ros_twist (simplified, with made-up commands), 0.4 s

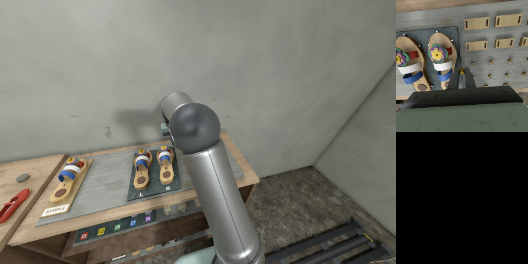R 566 122 147, 0 0 -100, 2 -100 0, 13. Base. Camera 17 129 625, 77 -19 -60, -24 -97 0

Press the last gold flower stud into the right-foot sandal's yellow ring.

twist: {linear: {x: 0.074, y: 0.147, z: -0.039}, angular: {x: 0.00, y: 0.00, z: 0.00}}
gripper: {position: 0.000}
cmd_vel: {linear: {x: 0.000, y: 0.000}, angular: {z: 0.000}}
